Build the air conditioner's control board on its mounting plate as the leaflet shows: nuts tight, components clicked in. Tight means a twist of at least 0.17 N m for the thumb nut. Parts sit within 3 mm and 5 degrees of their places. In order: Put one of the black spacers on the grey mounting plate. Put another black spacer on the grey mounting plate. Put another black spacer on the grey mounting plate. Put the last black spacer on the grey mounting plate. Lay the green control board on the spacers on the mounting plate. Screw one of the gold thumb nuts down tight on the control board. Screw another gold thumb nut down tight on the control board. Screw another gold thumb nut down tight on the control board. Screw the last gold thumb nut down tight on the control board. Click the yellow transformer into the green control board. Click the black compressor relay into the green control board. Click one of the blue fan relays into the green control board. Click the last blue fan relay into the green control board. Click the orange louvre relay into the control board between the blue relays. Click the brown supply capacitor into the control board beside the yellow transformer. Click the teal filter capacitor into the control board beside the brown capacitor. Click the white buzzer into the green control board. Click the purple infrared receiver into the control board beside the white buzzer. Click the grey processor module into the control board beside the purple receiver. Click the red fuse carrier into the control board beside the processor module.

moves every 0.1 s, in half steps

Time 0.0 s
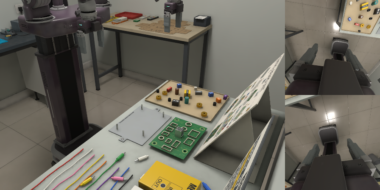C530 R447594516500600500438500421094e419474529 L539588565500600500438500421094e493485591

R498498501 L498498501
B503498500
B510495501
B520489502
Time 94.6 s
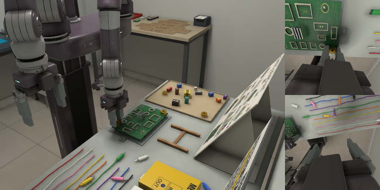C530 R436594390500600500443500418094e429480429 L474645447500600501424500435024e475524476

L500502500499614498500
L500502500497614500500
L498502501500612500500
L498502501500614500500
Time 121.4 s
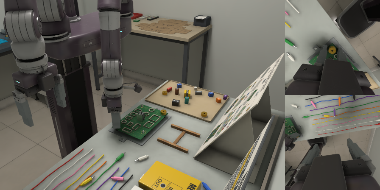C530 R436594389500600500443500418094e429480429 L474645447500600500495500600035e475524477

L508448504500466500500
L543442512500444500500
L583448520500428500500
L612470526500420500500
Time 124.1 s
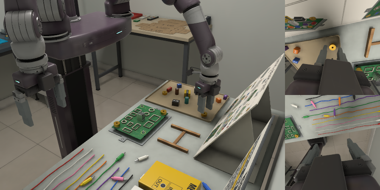C530 R436594389500600500443500418094e429480429 L562645466500600500416500445035e531534497

L498526504499500498500
L500514503
hold
hold
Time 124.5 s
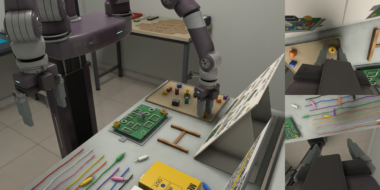C530 R436594389500600500443500418094e429480429 L562649466500600500416500445035e532537496

hold
L500500503500500500465
hold
L500498503
hold
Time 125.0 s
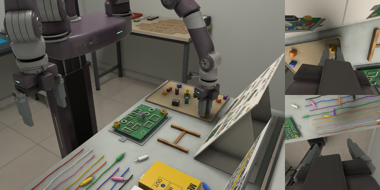C530 R436594389500600500443500418094e429480429 L562649466500600500416500445022e532537496

L500494503
L500476503
L497456502500498500500
L479436505500482500500
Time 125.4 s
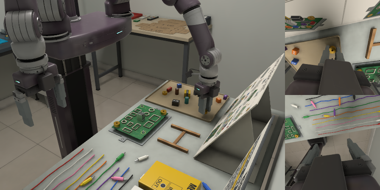C530 R436594389500600500443500418094e429480429 L562646466500600500416500445022e531532496

L456428511500460500500
L429448521501428502500
L410476525500404503500
L398490526500390503500
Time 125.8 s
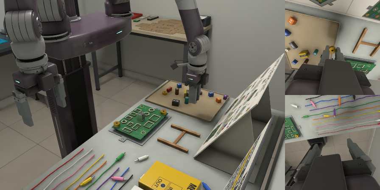C530 R436594389500600500443500418094e429480429 L551635469501600500444500417022e525517496

L398494526500388503500
L396494527500388503500
L396492527500388503500
L398492526501388502500
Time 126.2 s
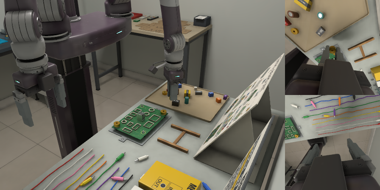C530 R436594389500600500443500418094e429480429 L527633474500600500532500405022e514509494

L399494527501388502500
L399494527498390501500
L401498526498402501500
L420510522501438502500
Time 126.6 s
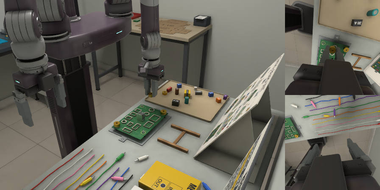C530 R436594389500600500443500418094e429480429 L509632479500600500586499448022e502505490

Re499500498 L444522515e457522498
L472524505500496500500e474526509
Re500500503 L491520504e489522508
L500510503
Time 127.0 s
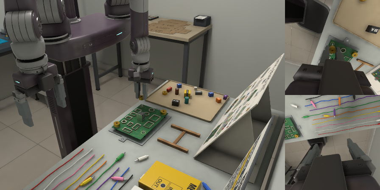C530 R436594389500600500443500418094e429480430 L498637481500600500594500465022e496510490

hold
hold
hold
hold
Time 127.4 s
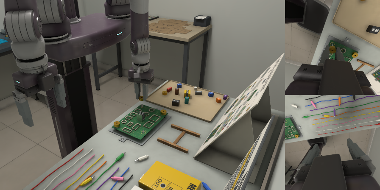C530 R436594389500600500443500418094e429480429 L499637481500600500594500465022e496510489

hold
hold
L500508503
L498518504
L500522503
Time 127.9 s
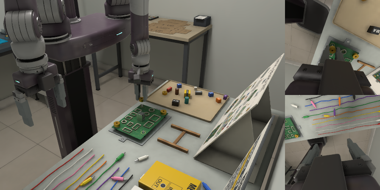C530 R436594389500600500443500418094e429480429 L498639481500600501594500465022e496512489

L500520500
L500516503
L500510503
L500508503
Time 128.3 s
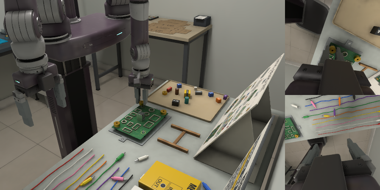C530 R436594389500600500443500418094e429480429 L498643481500600500594500465022e496516489

L498508501
L500506503
hold
hold
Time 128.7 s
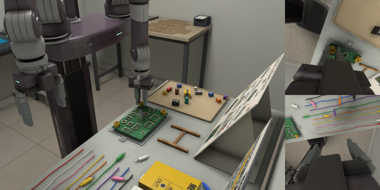C530 R436594389500600500443500418094e429480429 L498644481500600500594500465022e496517489

L500498503
hold
hold
hold
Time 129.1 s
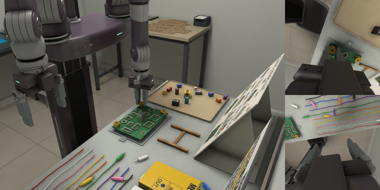C530 R436594389500600500443500418094e429480429 L498644481500600500594500465022e496517489

L500500503500528500506
Re500498500 L500502503500560500500e499506508
L500502503500588500500
L500502503500606500500
